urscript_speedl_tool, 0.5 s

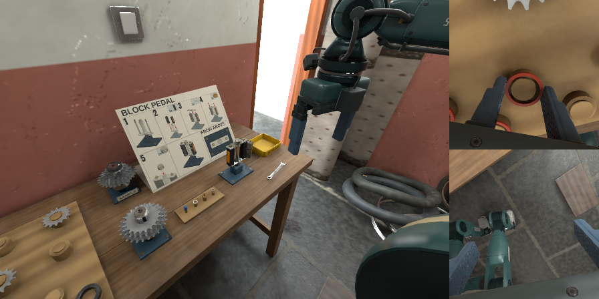R 187 204 332, 0 100 0, 91 0 41, 110. L -438 473 83, 0 100 0, 98 0 19, 41. Base. Camera 508, 0 56 83, 100 0 0

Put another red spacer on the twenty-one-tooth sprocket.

speedl(in_tool([0.000, 0.000, 0.000, 0.00, 0.00, 0.00]), a=5) # right
rq_move(0) # right
speedl(in_tool([0.037, 0.056, -0.100, 0.00, 0.00, 0.00]), a=5) # left
rq_move(181) # left
set_base([0.000, 0.000, 0.000])
